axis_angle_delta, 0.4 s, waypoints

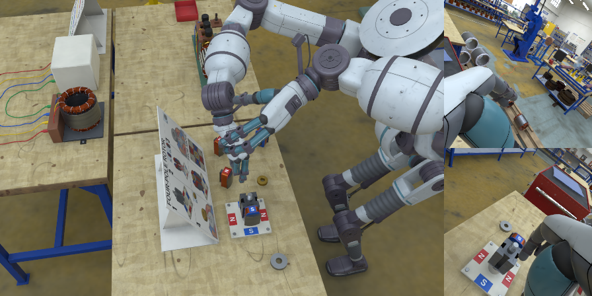R 631 162 190, -1 -1 -100, -23 97 -1, 49, tips 21 10 153, 22 105 155, 9 55 93. L 668 324 576, 81 -28 -52, -30 -95 3, 119, tips 21 14 152, 30 -130 154, 6 -130 154. Base. Camera 760 989 1267, -6 -65 -76, -100 10 0

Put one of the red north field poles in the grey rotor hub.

right position: 1.3 -4.2 0.2; rotation: 0.00 -0.02 -1.00 25.7; gripper: 4.9; index: 0.0 0.0 0.0; middle: 0.0 0.0 0.0
left position: 0.0 0.0 0.0; rotation: 0.57 0.21 0.79 0.1
base: 0.0 0.0 0.0
